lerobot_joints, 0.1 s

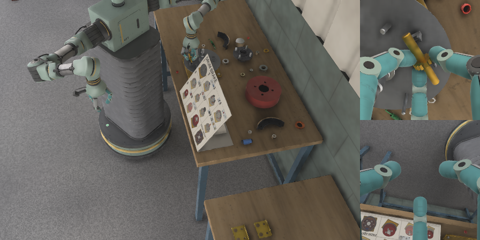R joints 133 75 -109 105 -127 139 28, 379 -451 271, 0 0 -100, -64 77 0, 50, tips 0 -33 147, 29 16 147, -28 17 147. L joints 99 52 -100 136 -121 98 -71, 363 208 103, 4 -3 -100, -56 -83 0, 14, tips 0 20 147, 11 -7 145, -10 -7 145. Torso joints 332. Base. Camera 1360 -969 1518, -41 45 -80, 74 68 0
{"right_j1.pos": 133.1, "right_j2.pos": 74.7, "right_j3.pos": -109.4, "right_j4.pos": 105.4, "right_j5.pos": -126.6, "right_j6.pos": 138.9, "right_j7.pos": 28.3, "right_grip.pos": 35, "right_thumb_x.pos": 0.0, "right_thumb_y.pos": -32.8, "right_thumb_z.pos": 146.7, "right_index_x.pos": 28.6, "right_index_y.pos": 16.4, "right_index_z.pos": 146.8, "right_middle_x.pos": -28.5, "right_middle_y.pos": 16.8, "right_middle_z.pos": 146.9, "left_j1.pos": 98.7, "left_j2.pos": 52.1, "left_j3.pos": -100.0, "left_j4.pos": 135.7, "left_j5.pos": -121.1, "left_j6.pos": 98.4, "left_j7.pos": -71.0, "left_grip.pos": 10, "left_thumb_x.pos": 0.0, "left_thumb_y.pos": 20.2, "left_thumb_z.pos": 147.0, "left_index_x.pos": 10.8, "left_index_y.pos": -6.6, "left_index_z.pos": 145.1, "left_middle_x.pos": -10.3, "left_middle_y.pos": -6.9, "left_middle_z.pos": 144.8, "t1.pos": 331.7, "forward.pos": 0.0, "left.pos": 0.0, "turn_left.pos": 0.0}

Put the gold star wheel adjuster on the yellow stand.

{"right_j1.pos": 133.1, "right_j2.pos": 74.7, "right_j3.pos": -109.4, "right_j4.pos": 105.4, "right_j5.pos": -126.6, "right_j6.pos": 138.9, "right_j7.pos": 28.3, "right_grip.pos": 35, "right_thumb_x.pos": 0.0, "right_thumb_y.pos": -32.6, "right_thumb_z.pos": 146.7, "right_index_x.pos": 28.3, "right_index_y.pos": 16.8, "right_index_z.pos": 146.9, "right_middle_x.pos": -28.0, "right_middle_y.pos": 16.8, "right_middle_z.pos": 146.9, "left_j1.pos": 96.9, "left_j2.pos": 52.7, "left_j3.pos": -100.7, "left_j4.pos": 136.3, "left_j5.pos": -123.6, "left_j6.pos": 96.7, "left_j7.pos": -70.0, "left_grip.pos": 0, "left_thumb_x.pos": 0.0, "left_thumb_y.pos": 5.9, "left_thumb_z.pos": 140.2, "left_index_x.pos": 10.5, "left_index_y.pos": 2.2, "left_index_z.pos": 142.9, "left_middle_x.pos": -8.2, "left_middle_y.pos": 2.7, "left_middle_z.pos": 141.7, "t1.pos": 331.7, "forward.pos": -0.1, "left.pos": 0.0, "turn_left.pos": 0.0}
